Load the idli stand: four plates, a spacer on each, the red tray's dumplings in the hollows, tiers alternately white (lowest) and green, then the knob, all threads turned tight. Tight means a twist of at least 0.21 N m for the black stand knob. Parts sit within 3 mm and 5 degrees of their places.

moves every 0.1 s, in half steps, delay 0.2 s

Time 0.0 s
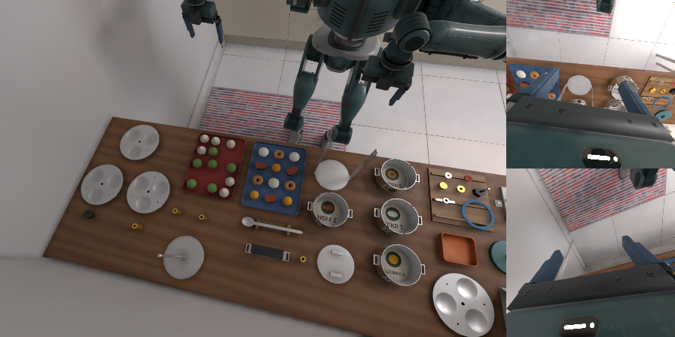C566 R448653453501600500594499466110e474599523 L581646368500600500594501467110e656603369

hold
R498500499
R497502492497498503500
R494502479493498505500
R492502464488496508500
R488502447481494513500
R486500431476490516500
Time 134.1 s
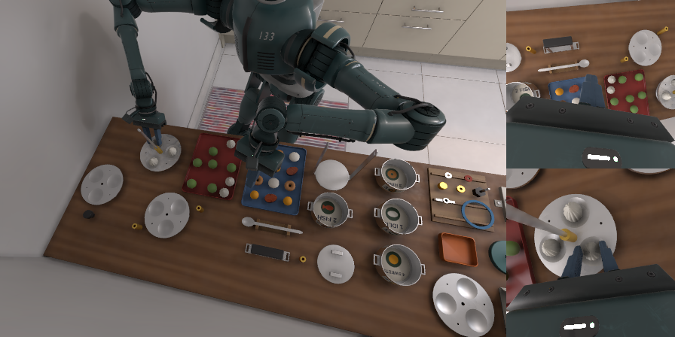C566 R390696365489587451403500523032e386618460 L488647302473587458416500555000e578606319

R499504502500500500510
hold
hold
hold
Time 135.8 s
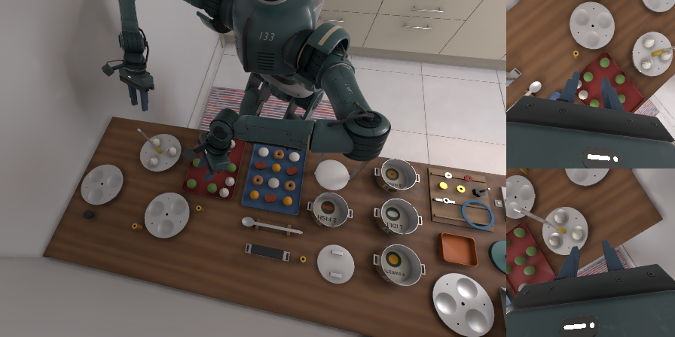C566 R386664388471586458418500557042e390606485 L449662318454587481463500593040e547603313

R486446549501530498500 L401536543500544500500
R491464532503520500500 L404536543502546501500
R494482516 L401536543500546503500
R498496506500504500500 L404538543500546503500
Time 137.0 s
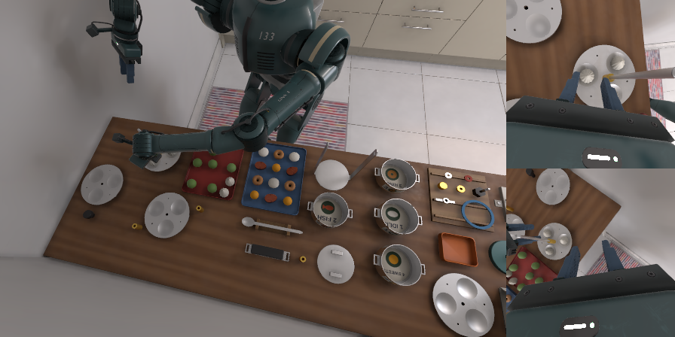C566 R382647403460586470440500580042e394605495 L391685345458587528554499584040e489630335

L500498497499500502500
hold
hold
L501514498
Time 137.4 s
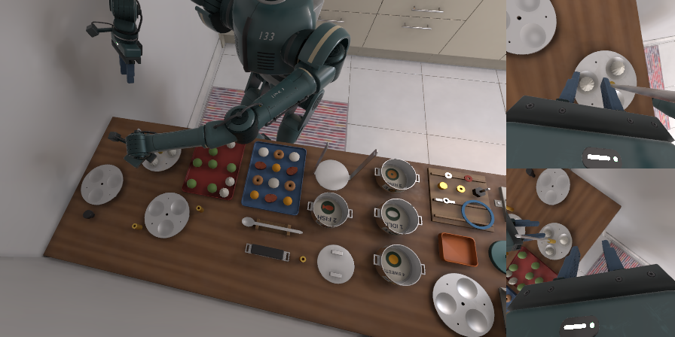C566 R382647403460586470440500580042e394605495 L388686346460587529558500581040e484631341

L503528497
L504540495
L503542497
L501538498
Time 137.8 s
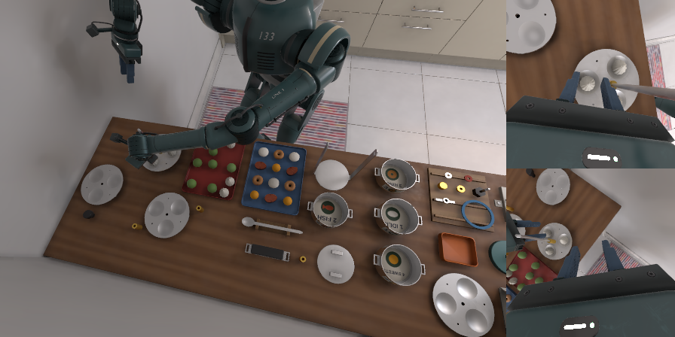C566 R382647403460586470440500580042e394605495 L388688346459587529558500581040e484633340

L500530500500500500491
L500516500
hold
hold
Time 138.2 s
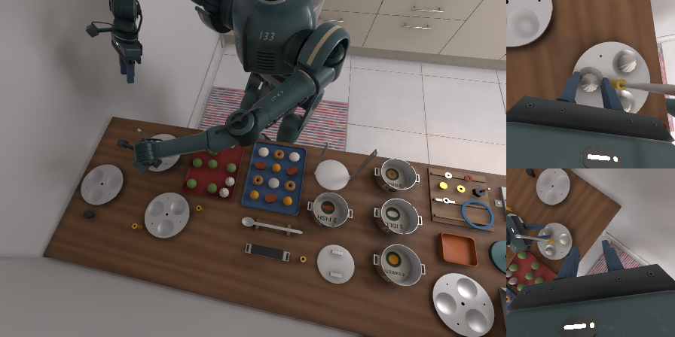C566 R382647403460586470440500580042e394605495 L389696345459587529558500581037e484637342

hold
L500498500
L500496500
L499498502
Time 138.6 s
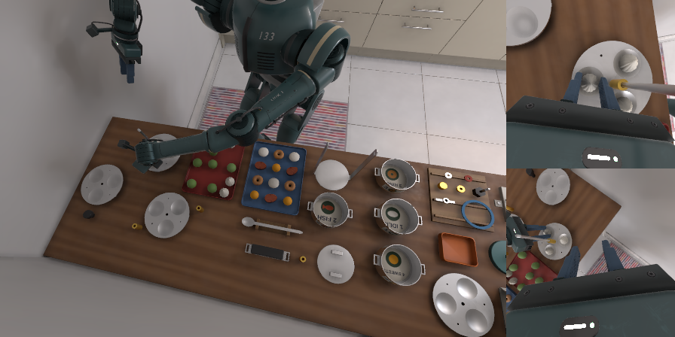C566 R382647403460586470440500580042e394605495 L389697345459587529558500581032e484637342

L496498502
L496502502
L499504502502500501508
hold
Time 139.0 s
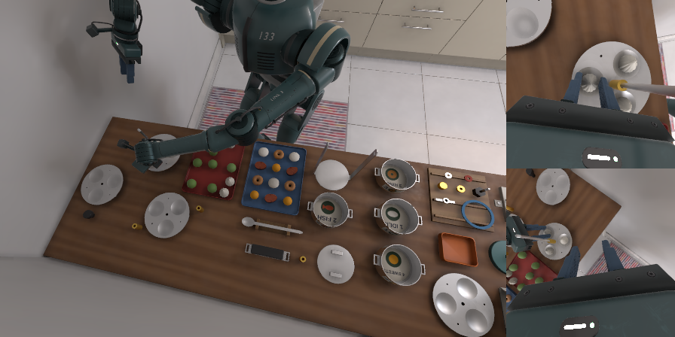C566 R382647403460586470440500580042e394605495 L388696346459587529558500581032e484637342

hold
hold
R501500496500500500460 L500498500
R503496479500500500460 L500482500
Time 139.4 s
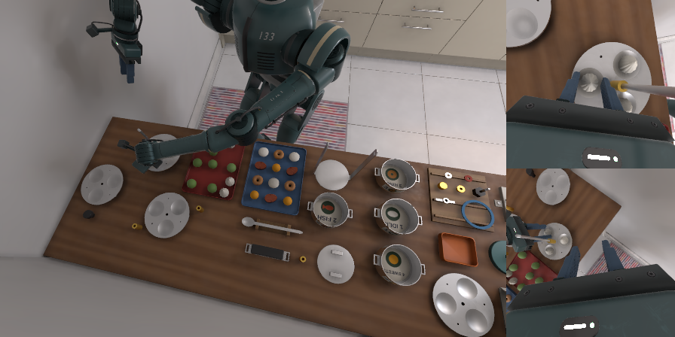C566 R382647403460586470440500580042e394605495 L388697346459586529558500581040e484637342

R506490457500502500460 L504462495
R509484429e494452425 L518444479500496500500
R512480407501502498500 L535442457498488499460
R514478393500502500500 L544464429501474498500
